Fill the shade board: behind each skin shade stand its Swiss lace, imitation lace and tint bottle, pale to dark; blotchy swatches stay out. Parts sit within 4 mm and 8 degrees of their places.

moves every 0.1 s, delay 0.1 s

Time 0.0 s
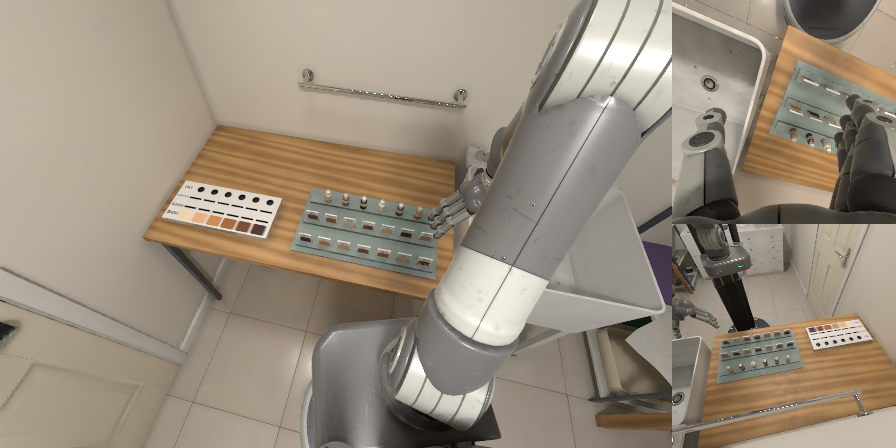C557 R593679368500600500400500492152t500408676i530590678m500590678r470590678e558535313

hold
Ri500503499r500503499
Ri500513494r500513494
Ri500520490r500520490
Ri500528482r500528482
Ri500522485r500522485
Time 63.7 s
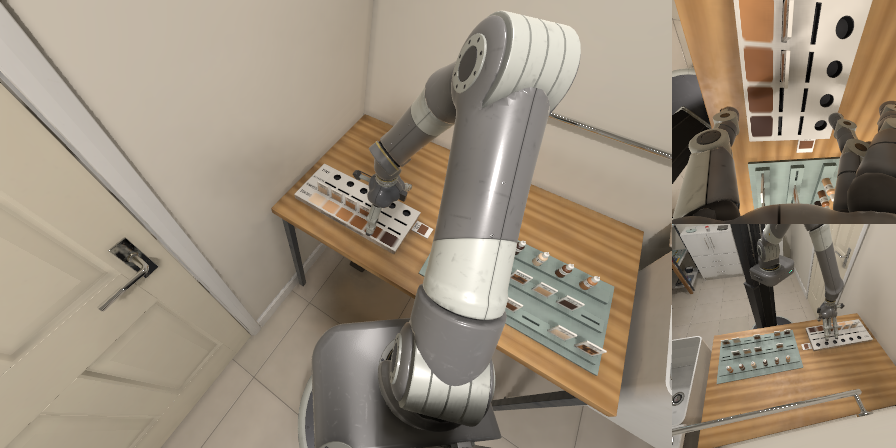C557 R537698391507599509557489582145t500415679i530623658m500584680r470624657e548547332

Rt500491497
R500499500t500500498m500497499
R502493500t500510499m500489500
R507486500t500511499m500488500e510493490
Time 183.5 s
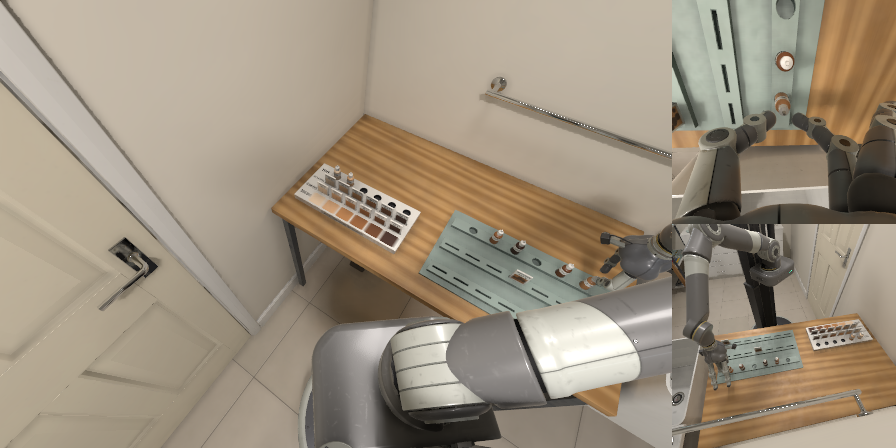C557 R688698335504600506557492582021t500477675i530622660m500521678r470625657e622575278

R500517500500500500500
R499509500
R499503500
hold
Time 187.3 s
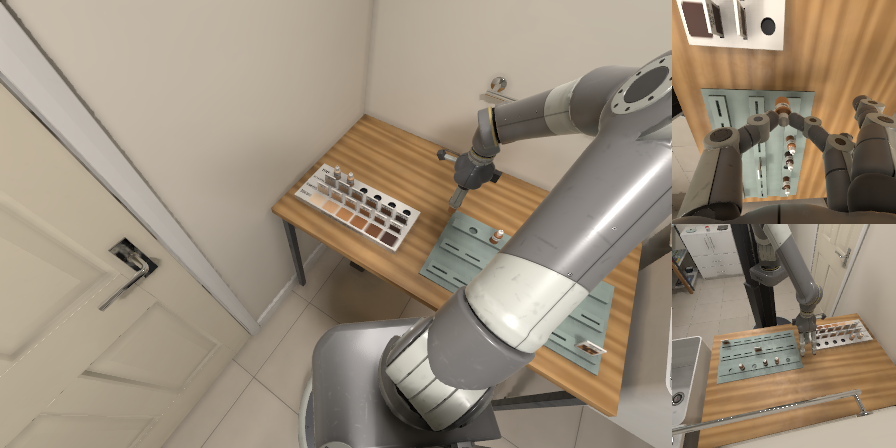C557 R586679394504600506557492582010t500482675i530598675m500515677r470595677e581546314

R445503530501500500500e480508526
R446504531
R447506530
R447508530
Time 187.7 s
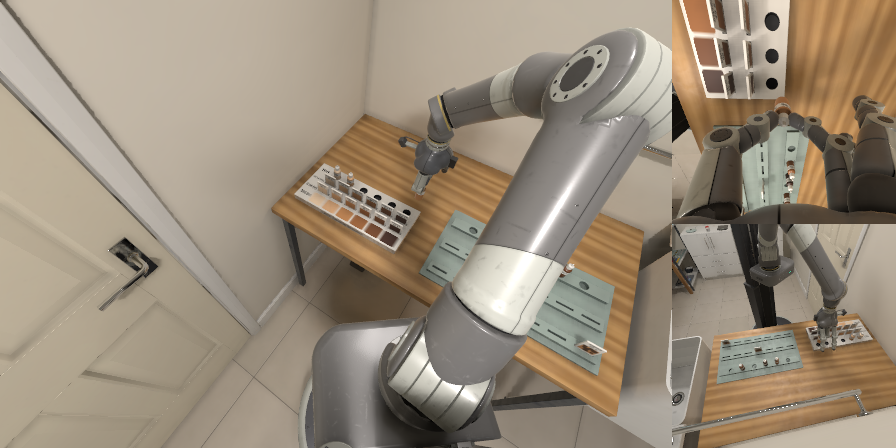C557 R562680407505600506557492582010t500482675i530598675m500515677r470595677e571550326

R446510530
R447512529e477521530
R448516529
R455520526
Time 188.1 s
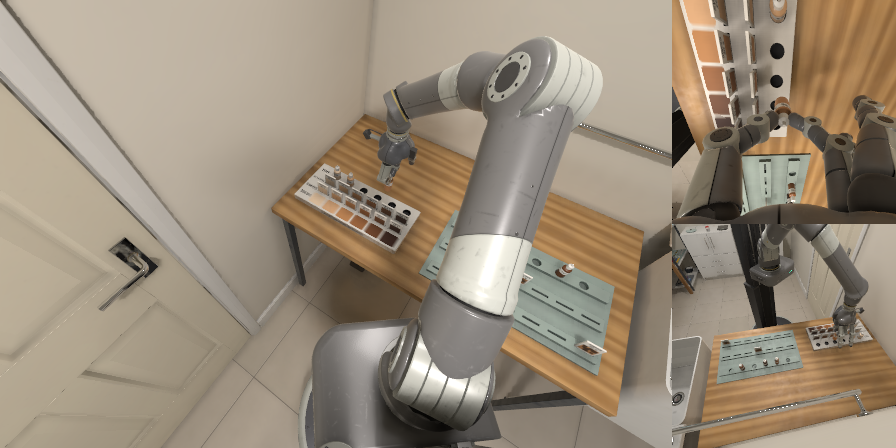C557 R538686421505600506557492582010t500482675i530598675m500515677r470595677e560560340

R463522521
R475521514
R488519507
R497513502
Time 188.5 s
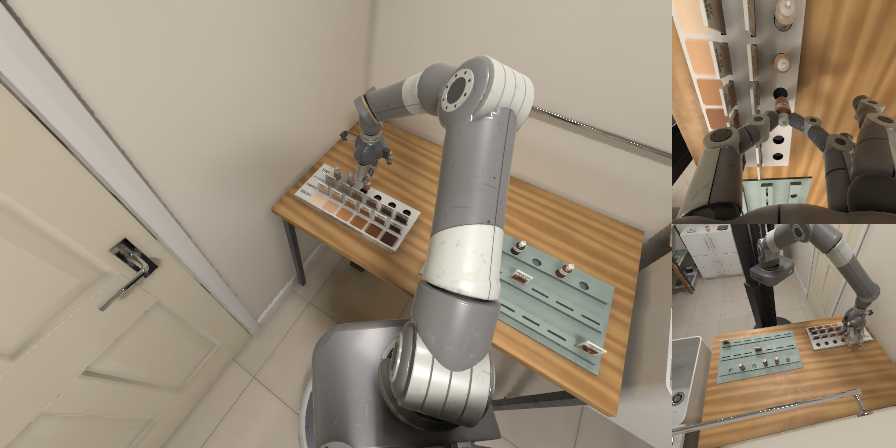C557 R526696427505600506557492582010t500482675i530598675m500515677r470595677e552569348

R500505500
hold
hold
hold
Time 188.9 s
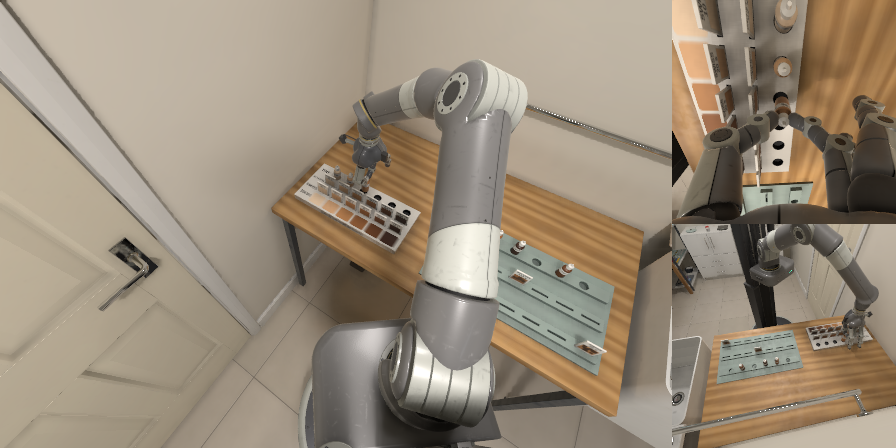C557 R526697427505600507557492582010t500482675i530598676m500515677r470595677e552570348

hold
R498501501499500501500
R496503501498500501500
R497504501
R499505500
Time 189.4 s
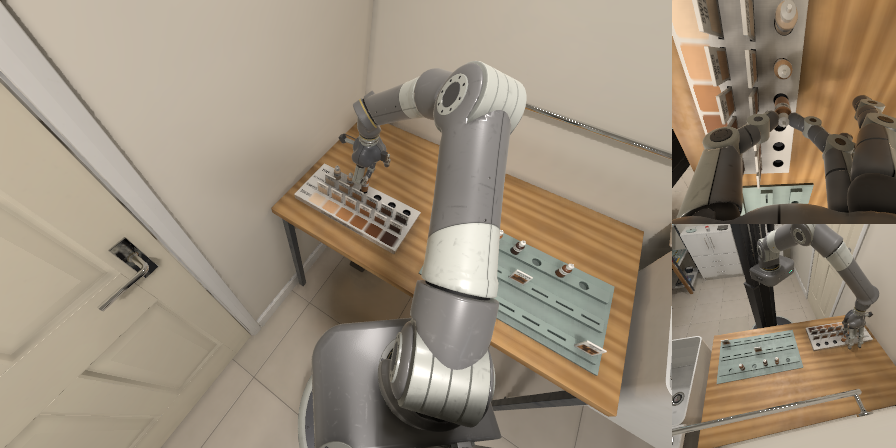C557 R525698428504600505557494582010t500482675i530598676m500515677r470595677e552571349

R501506500
R501508500
R500508500
R499508500
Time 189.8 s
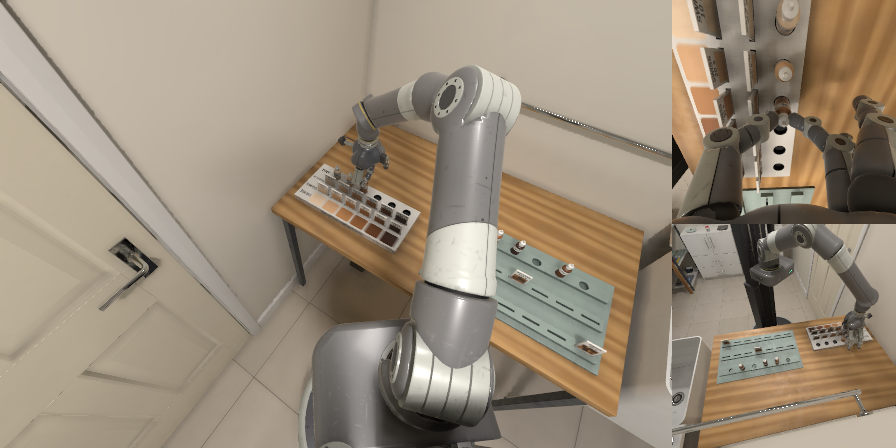C557 R525701428504600505557494582010t500482675i530598676m500515677r470595677e552573350

R500505500
hold
hold
hold
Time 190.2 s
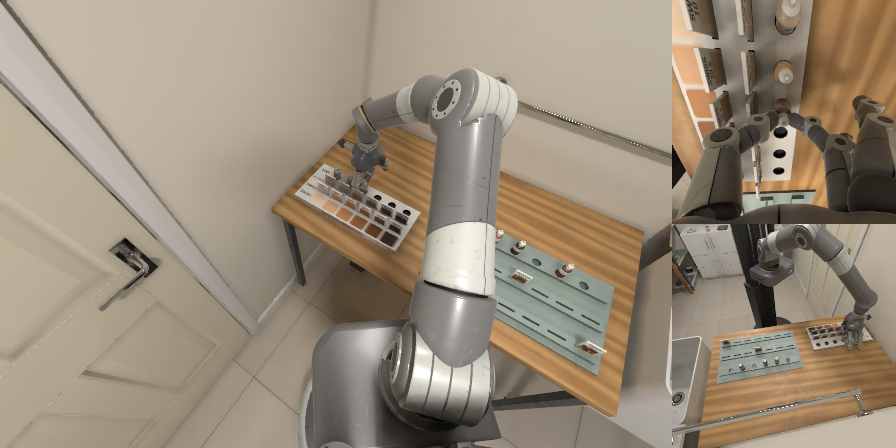C557 R525702428504600505557494582011t500481675i530598676m500515678r470594677e552574351

Rt500507498m500490497
Rt500499500m500499500
Rt500498500m500501500
Rt500497500m500502500
Rm500502500
Rt500498500
hold
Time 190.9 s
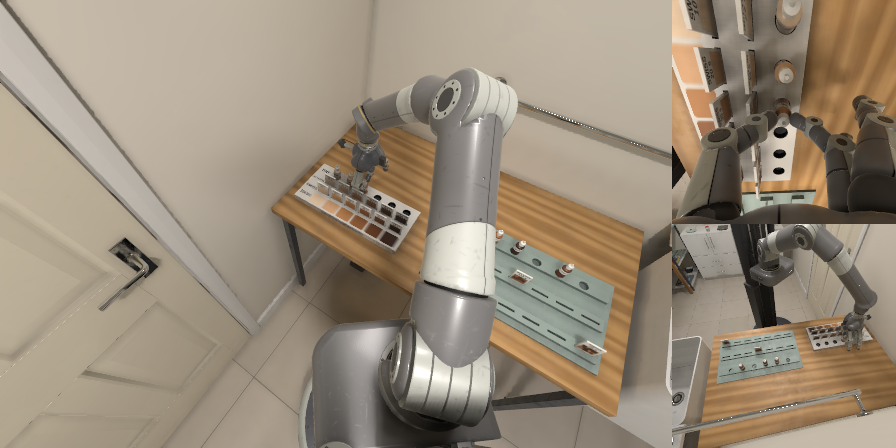C557 R525703428504600505557494582016t500478675i530598676m500518678r470594677e552574351

Ri500511494m500503500r500512493
R500494500i500516490r500517491
R500485500t500499500i500520487r500521487
R502471499i500517488r500516489e506485491
R506458497i500512491m500501500r500514490
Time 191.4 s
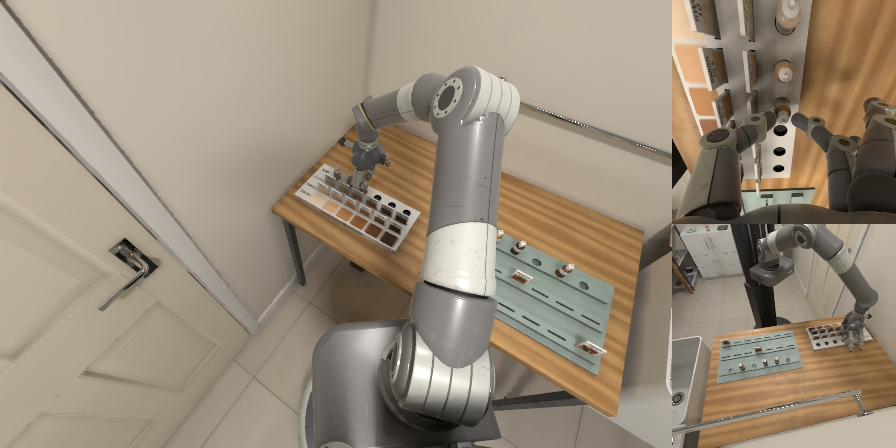C557 R525698428504600505557494582020t500477675i530615665m500521678r470612667e553570348

R520459490i500506494
R537472481i500503497r500506495
R549486476
R555495474
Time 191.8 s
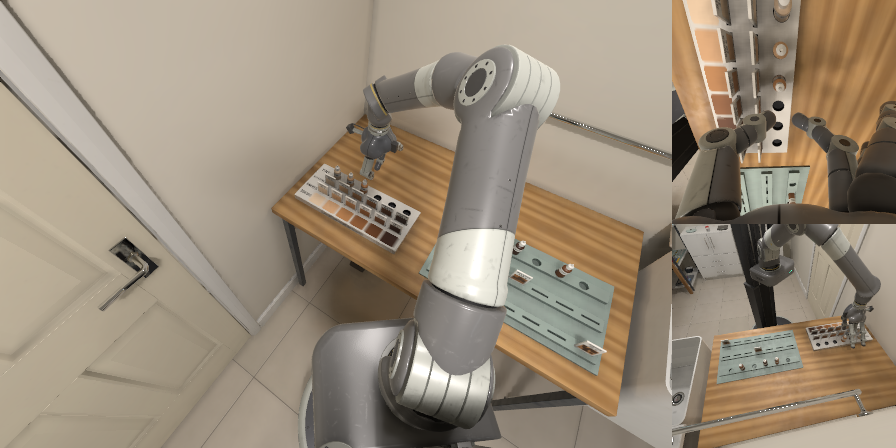C557 R537683422504600506557493582021t500477675i530623658m500521678r470623658e561558338

R554499473i500501499r500501499e530487476
R554500472e529489476
R555501473500500500500e526490476
R554501474e524491477
